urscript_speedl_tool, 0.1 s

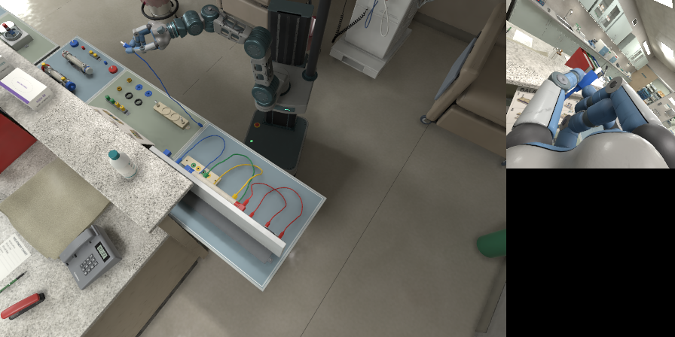R -506 838 921, -93 4 -38, -38 2 93, 3, tips 0 -27 166, -17 0 124, 0 -4 144, 23 0 95. Base. Camera 2247, -3 91 41, 100 3 0

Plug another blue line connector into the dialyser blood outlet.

speedl(in_tool([0.123, -0.146, 0.085, 0.41, 0.31, -0.09]), a=5)
rq_move(255)
set_thumb([0.000, 0.000, 0.000])
set_index([0.000, 0.000, 0.000])
set_middle([0.000, 0.000, 0.000])
set_ring([0.000, 0.000, 0.000])
set_base([0.000, 0.000, 0.00])
